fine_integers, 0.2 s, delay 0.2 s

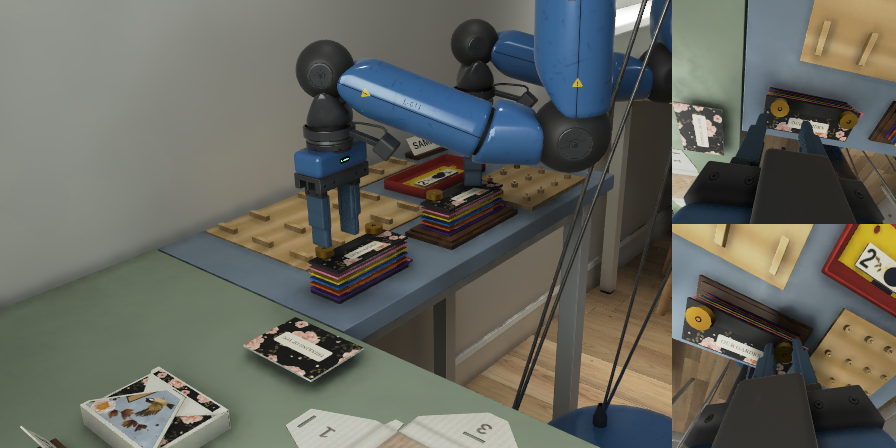R 328 29 70, 0 0 -100, 60 -80 0, 24. L 310 381 92, -1 0 -100, 1 -100 0, 45. Base. Camera -392 1066 504, 66 -65 -38, -71 -70 -6
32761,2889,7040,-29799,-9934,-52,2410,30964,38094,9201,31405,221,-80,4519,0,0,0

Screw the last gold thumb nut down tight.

32777,2894,7022,-31183,3918,-46,7,30964,38082,9216,31403,221,-78,4519,-11,13,1
